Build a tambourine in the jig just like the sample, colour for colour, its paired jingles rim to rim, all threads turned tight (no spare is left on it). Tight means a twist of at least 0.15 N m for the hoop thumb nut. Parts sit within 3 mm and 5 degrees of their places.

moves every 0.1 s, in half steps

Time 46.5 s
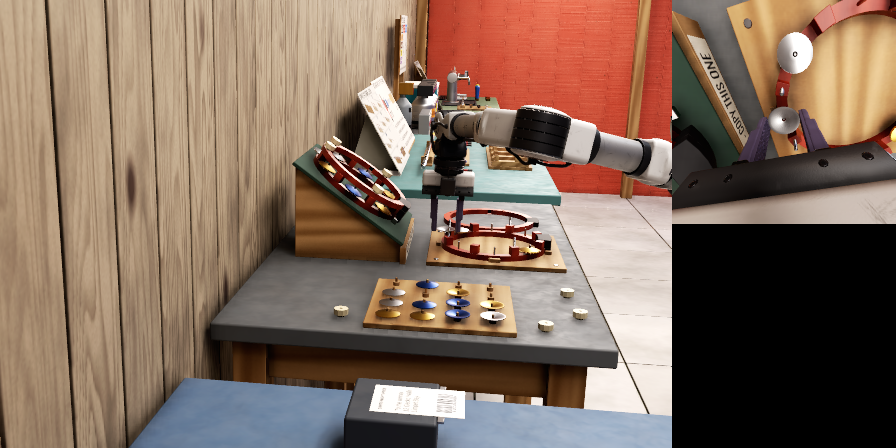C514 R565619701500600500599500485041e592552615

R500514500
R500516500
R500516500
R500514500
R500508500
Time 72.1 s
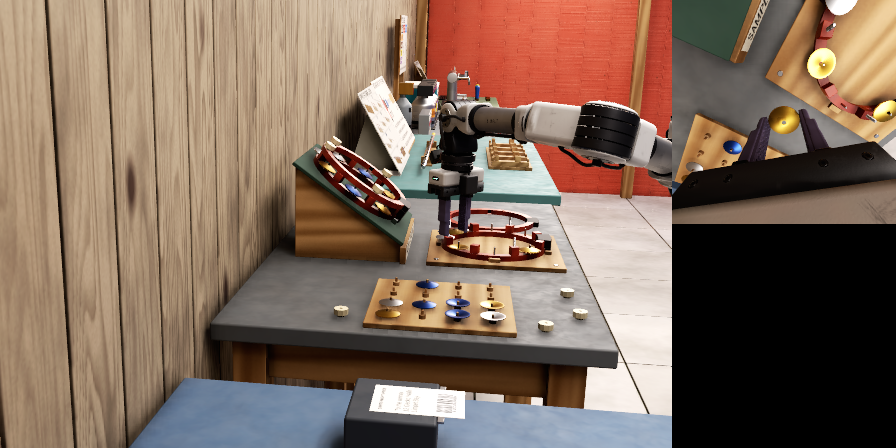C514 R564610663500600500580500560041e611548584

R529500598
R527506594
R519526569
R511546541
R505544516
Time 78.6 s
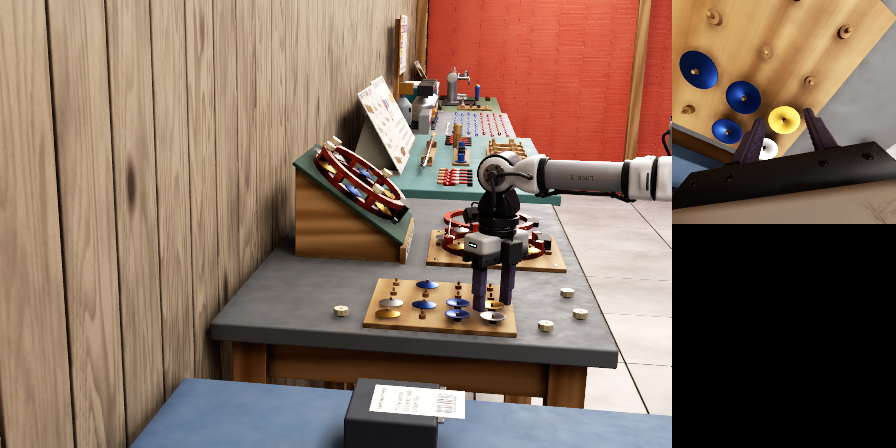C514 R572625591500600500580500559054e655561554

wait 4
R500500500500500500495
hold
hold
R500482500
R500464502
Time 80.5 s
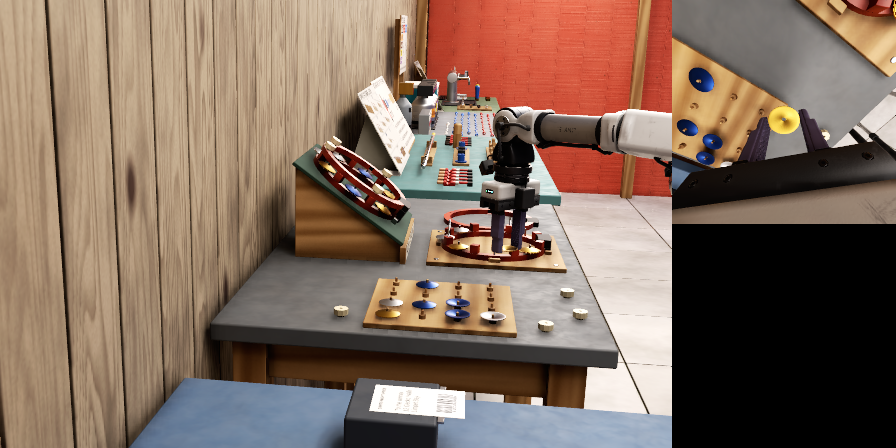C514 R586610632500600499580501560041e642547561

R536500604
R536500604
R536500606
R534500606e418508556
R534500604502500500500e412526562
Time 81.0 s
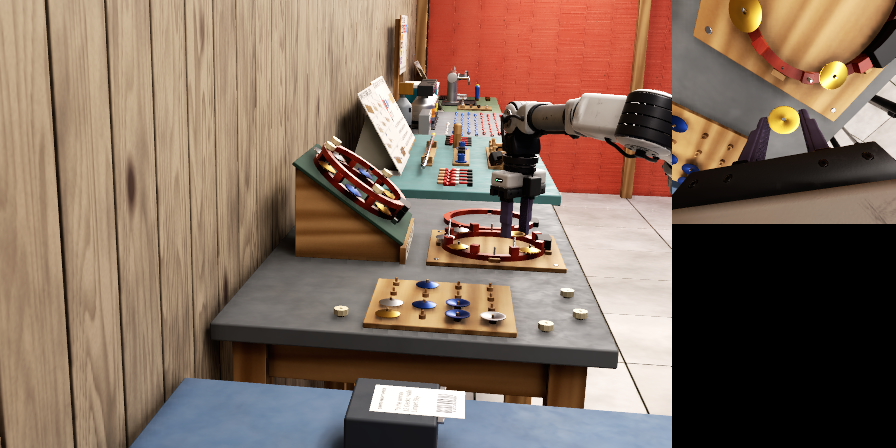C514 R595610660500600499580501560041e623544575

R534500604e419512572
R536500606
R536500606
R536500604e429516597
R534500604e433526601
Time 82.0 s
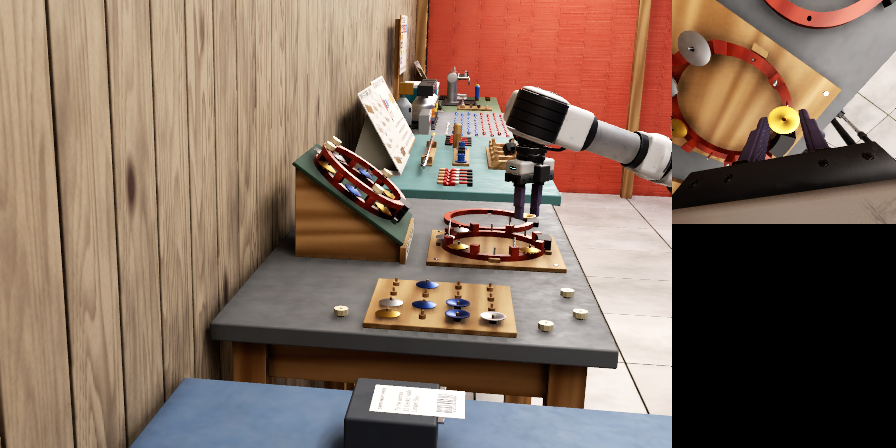C514 R611614711500600499580500560041e592546624

R503530508
R500516500
hold
hold
R500502500
R498506500
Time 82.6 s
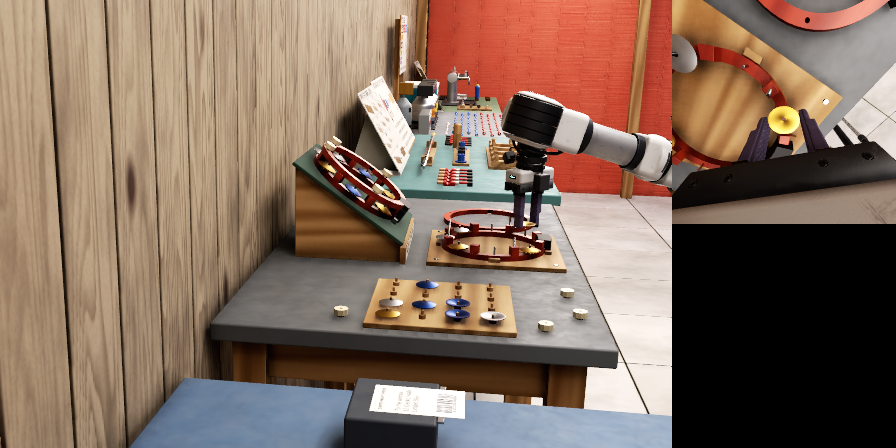C514 R612618712500600500580500560041e591548625

R498510500
R500510500
R500514500
R500516500
R500516500
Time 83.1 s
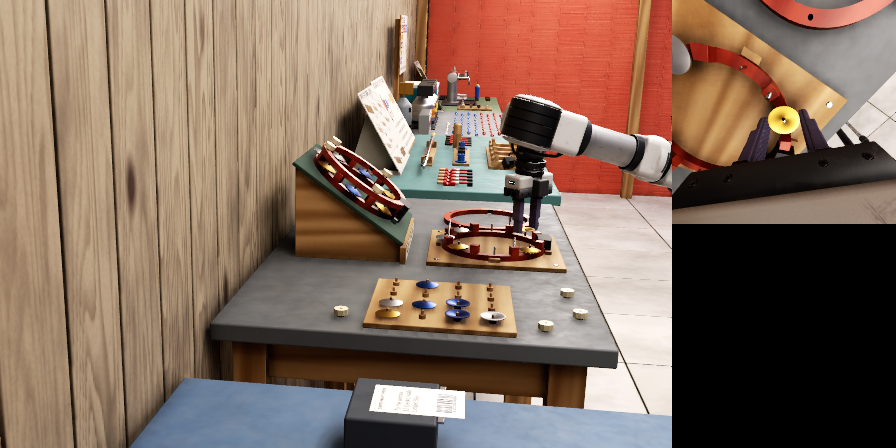C514 R611622712500600500580500560041e591549626

R500514500
hold
hold
hold
R500500500500500500513
hold
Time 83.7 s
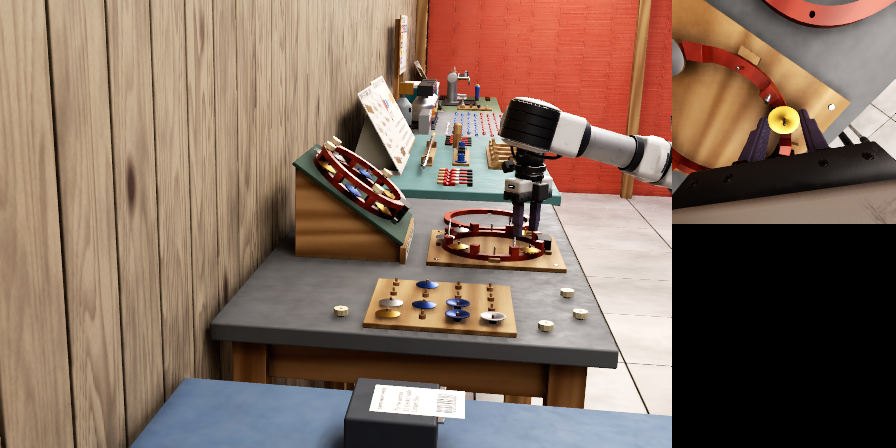C514 R611624712500600500580500560041e591550626

hold
hold
hold
hold
R500488500
R500464500
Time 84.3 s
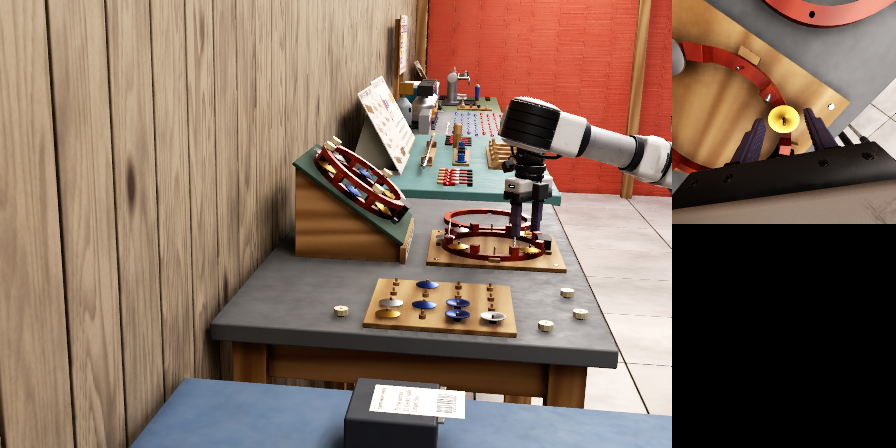C514 R611623712500600500580500560054e591550626

R493446486
R479436465
R462448443
R448476424
R442496414
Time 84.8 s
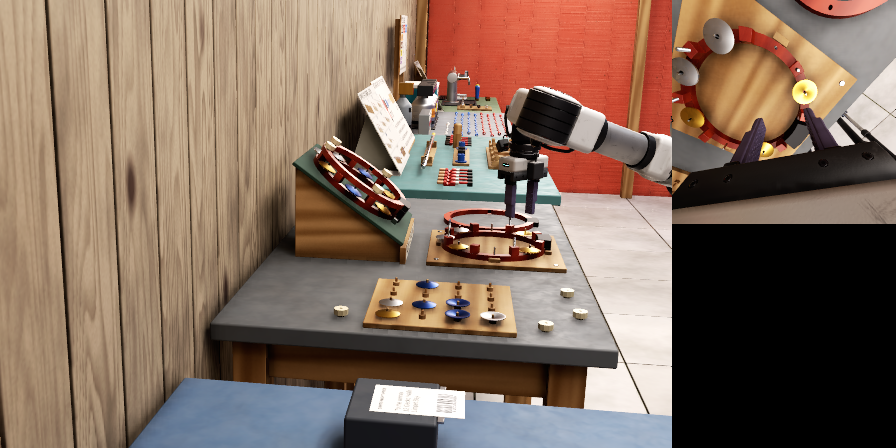C514 R604610701500600500580500560054e596545611

R441502410e533522407
R441500410e538522413
R439500410e542518419
R439500408498500502500e545516425
R439500410
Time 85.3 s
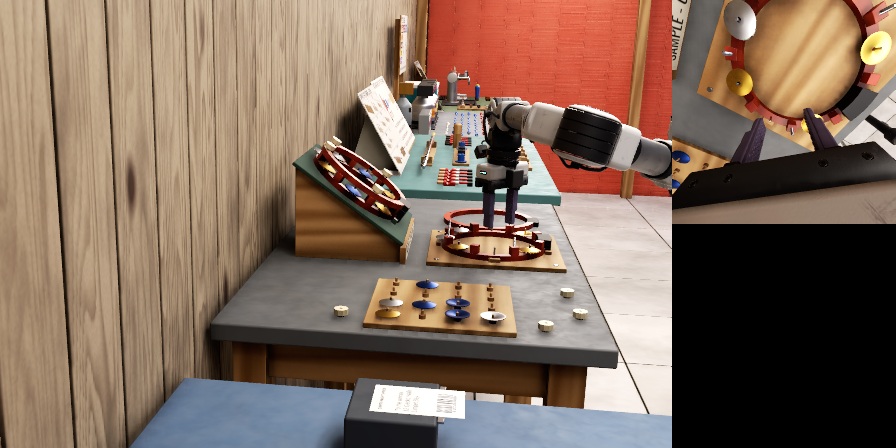C514 R588610677500600500580500559054e607550588

R439500410
R441502410
R441500410
R441500410
R439500410
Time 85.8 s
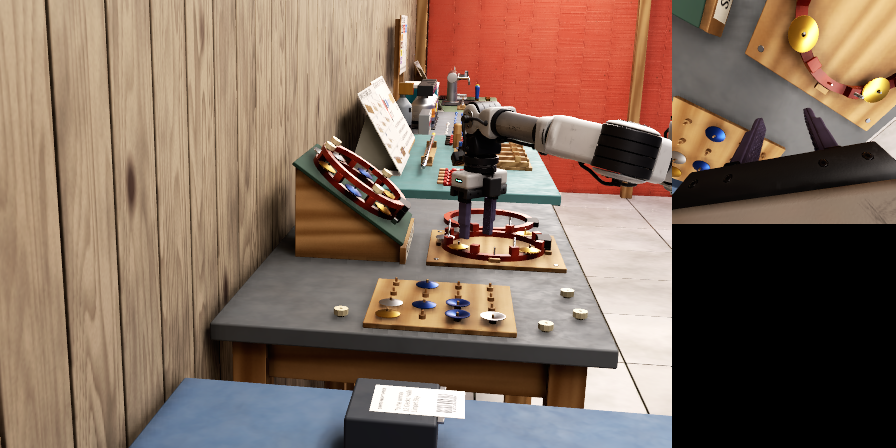C514 R573610652500600500580500559054e618554574

R439500410
R441500410
R441500410
R441500410
R439500410
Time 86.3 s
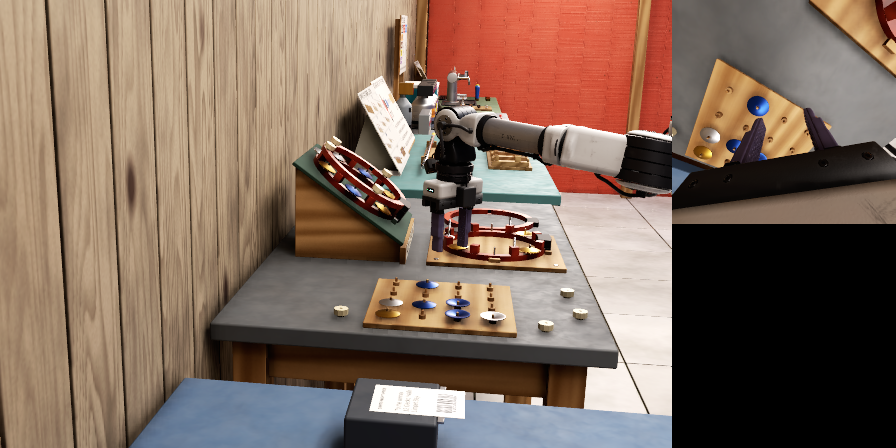C514 R557610628500600500580499559054e625557569

R439500410
R441500410
R441500410
R442500412
R442500412
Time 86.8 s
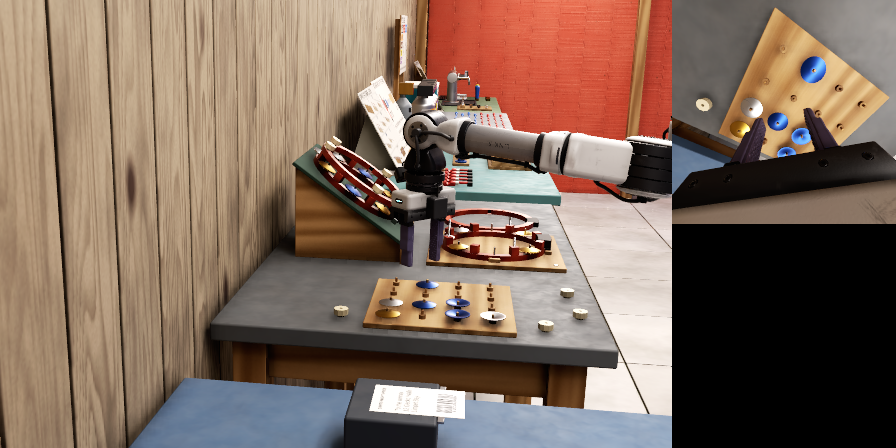C514 R541610603500600501580499559054e624559569

R440502412
R444514418
R453532431
R467544454
R482542479
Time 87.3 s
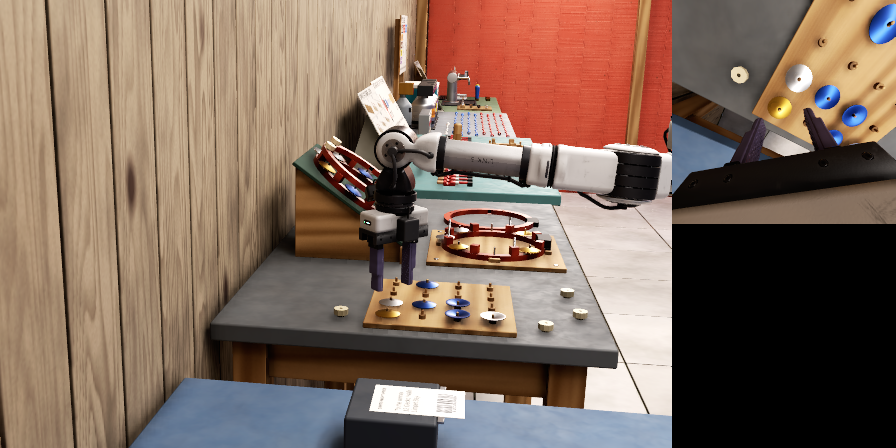C514 R528616583500600501580499559054e617563573

R494532494
hold
hold
hold
R500510500
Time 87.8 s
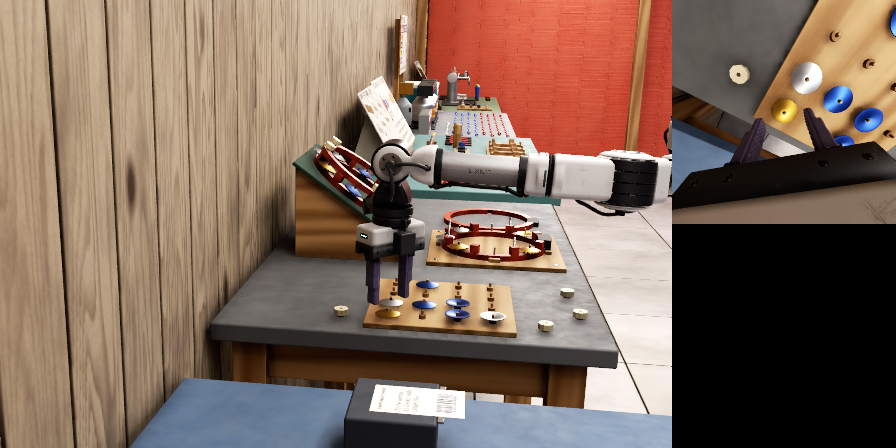C514 R527620583500600500580500559054e617565573

R500520500
R500528500
R500528500
R500522502
R500514502
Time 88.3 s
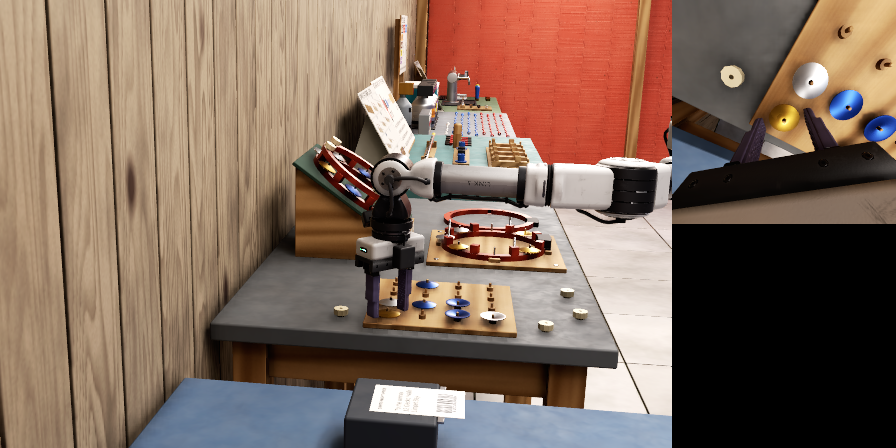C514 R527626583500600500580500559054e617568573

hold
hold
R500500500500500500483
hold
hold
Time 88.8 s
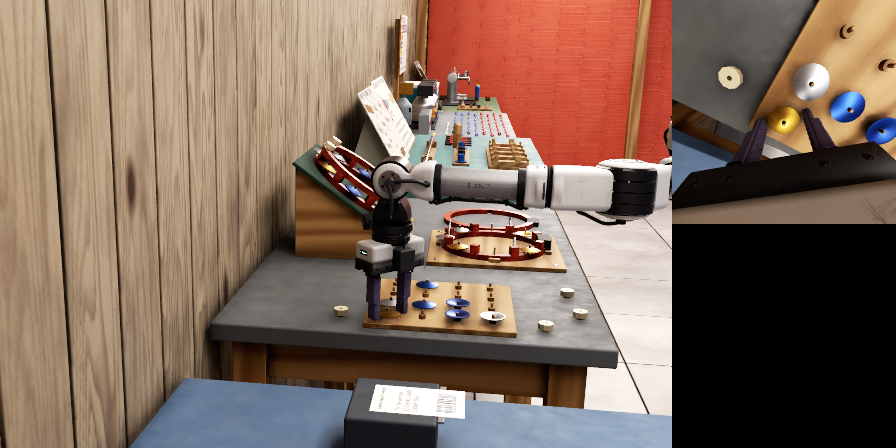C514 R527627583500600500580500559043e617568573

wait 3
R500500500500500500495
hold
hold
R500484500
R500464500
R504440506
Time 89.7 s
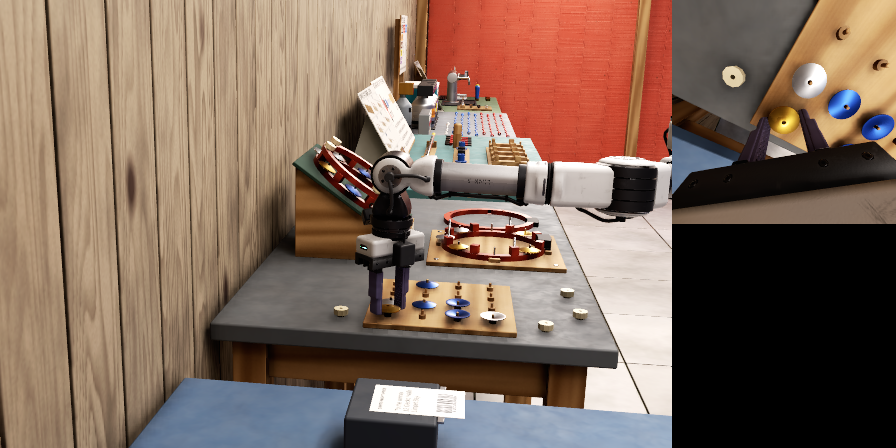C514 R527623583500600500580500559041e617567573

R511428517
R529438542
R545458569
R556480584
R558494588e525496482
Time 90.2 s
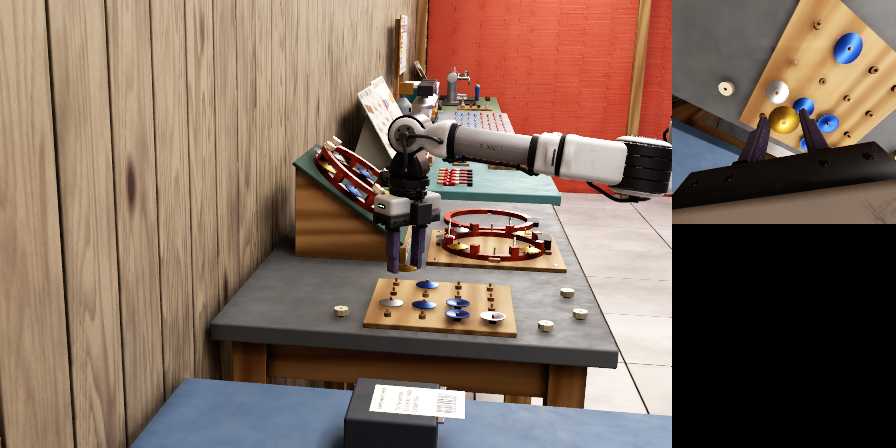C514 R536610596499600500580501559041e622559570

R559502590e517502487
R559502592e510500493
R561502592
R561502590
R559500590
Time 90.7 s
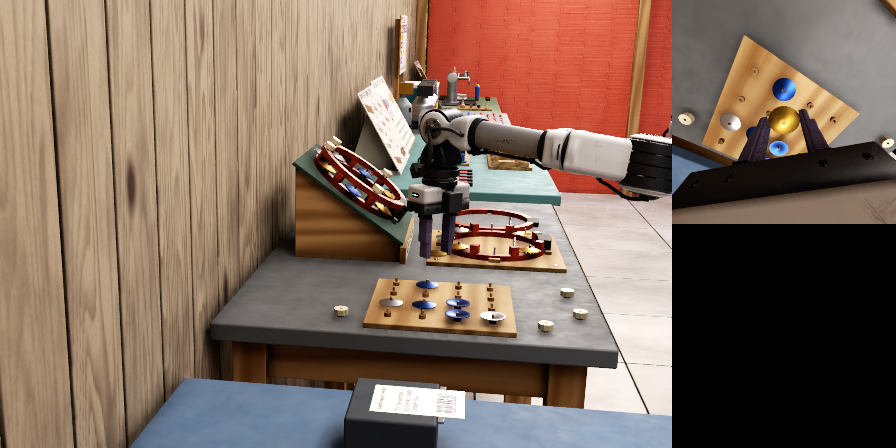C514 R550610618500600500580501559041e625558568

R559500592
R559500590
R559500590
R559500590
R559502590
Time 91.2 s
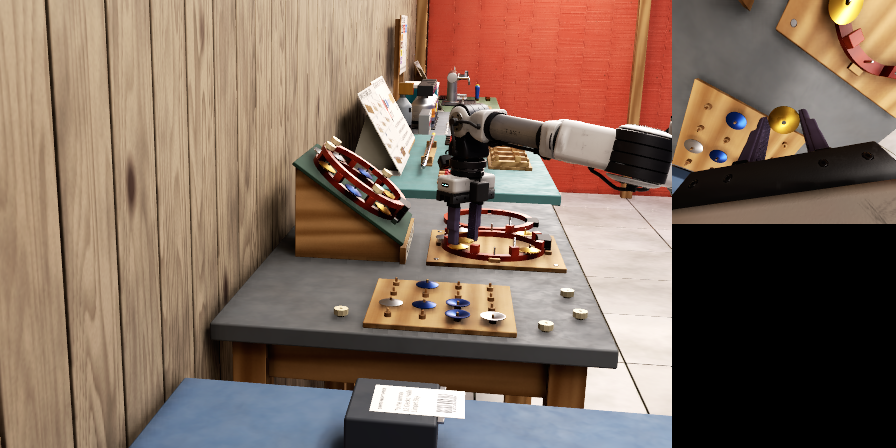C514 R566610642500600500580500560041e621555572

R559500590
R561500590
R561500590
R559500590e455494549
R559500590
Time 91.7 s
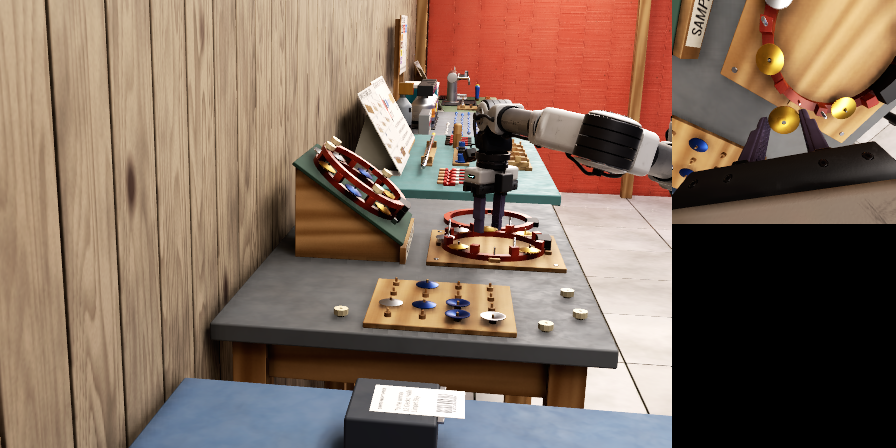C514 R583610669499600499580501560041e610551583

R558500588
R558500588
R558500588
R561500590
R561500590502500498500
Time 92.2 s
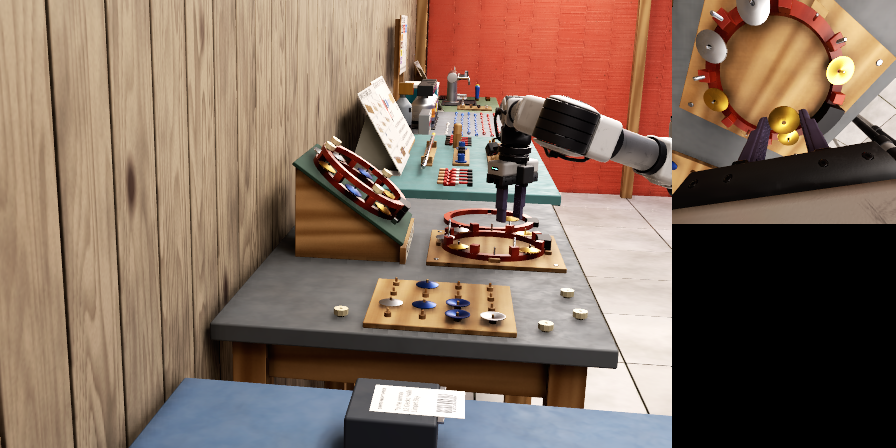C514 R599610693499600499580501560041e599547604

R559500590
R554506584
R543526563
R525544538
R509544515
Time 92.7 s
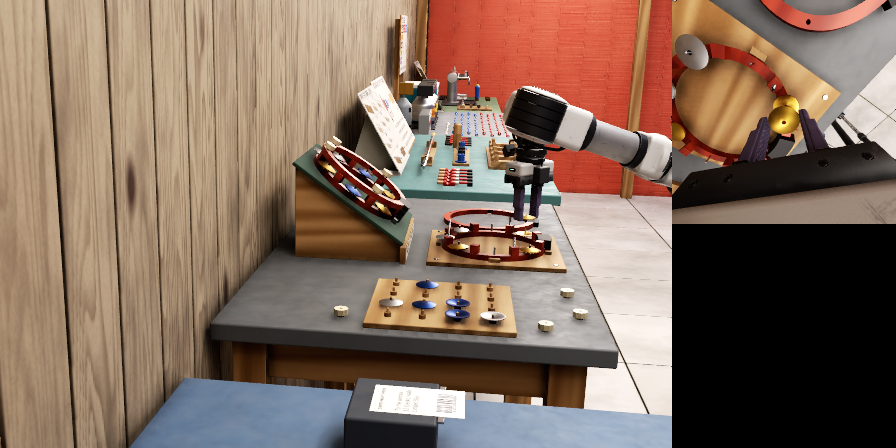C514 R611615712500600499580500560041e592546625

R502532504
R500516500
hold
hold
hold
R500502500
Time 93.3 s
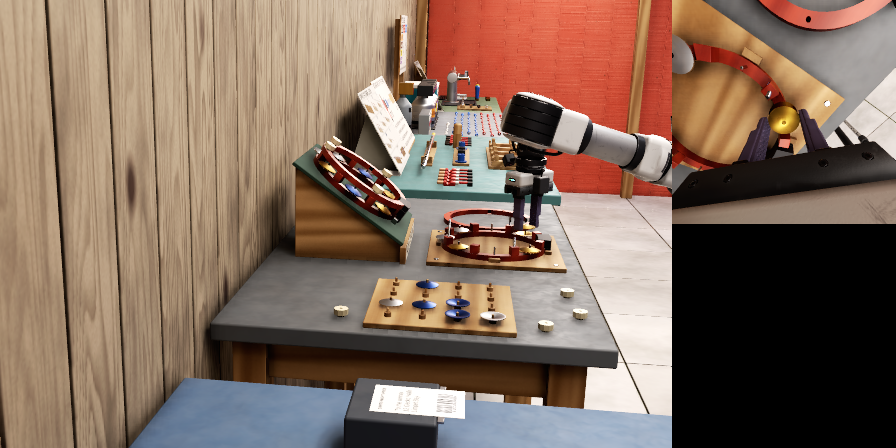C514 R612620713500600500580500560041e591548626

R500506500
R500512500
R500514500
R500510500
hold
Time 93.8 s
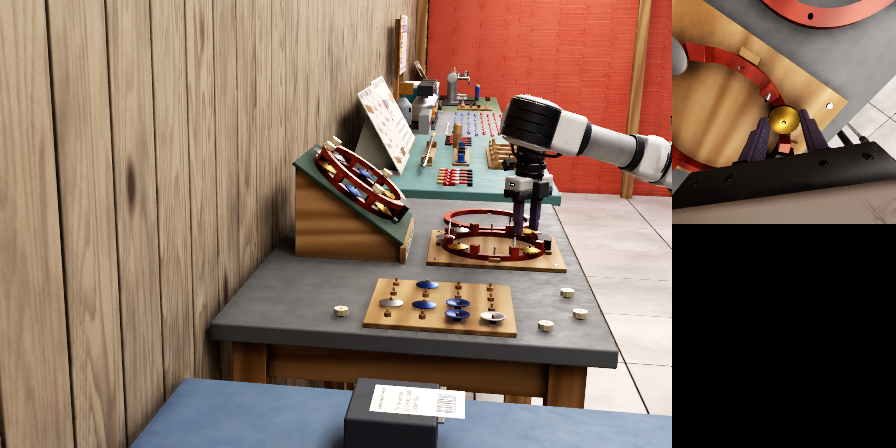C514 R612622713500600500580500560041e591549626

hold
hold
R500500500500500500513
hold
hold
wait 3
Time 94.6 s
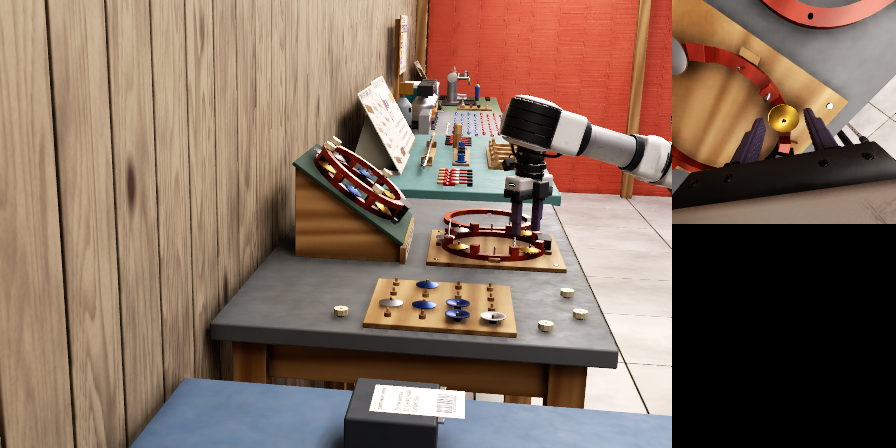C514 R612622713500600500580500560054e591549626

R500488500
R500466500
R493448484
R481442459e516484449
R469456434
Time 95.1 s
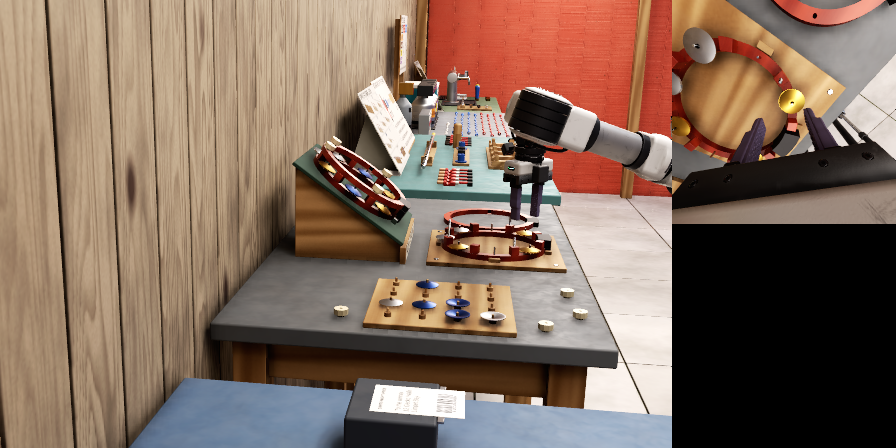C514 R610613709500600500580500560054e593545620

R462480415
R457496407500498500500
R455500403
R455500403
R457500403
